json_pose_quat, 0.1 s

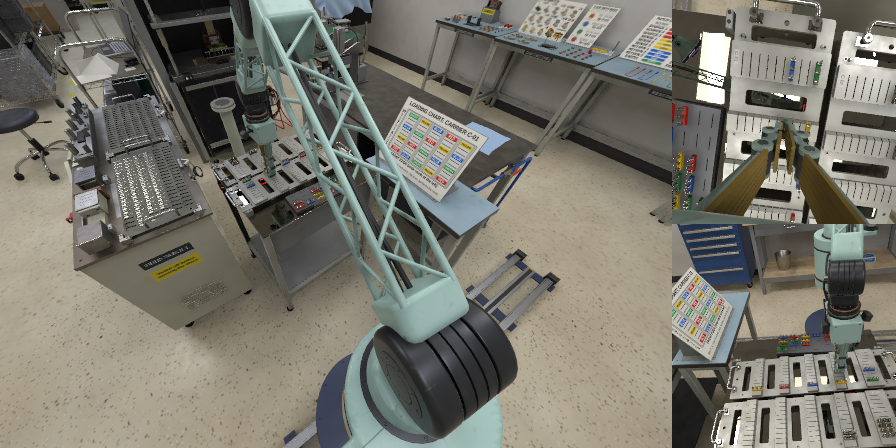R 961 -101 77, -1 0 -100, 100 7 -1, 6. Camera 43 167 795, 53 -36 -77, -56 -83 0
{"arm": {"position": [0.961, -0.101, 0.077], "rotation": [0.004, -0.683, -0.730, 0.001], "gripper": 0.006}}

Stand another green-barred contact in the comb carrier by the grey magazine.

{"arm": {"position": [0.961, -0.101, 0.073], "rotation": [0.002, -0.683, -0.730, 0.000], "gripper": 0.000}}
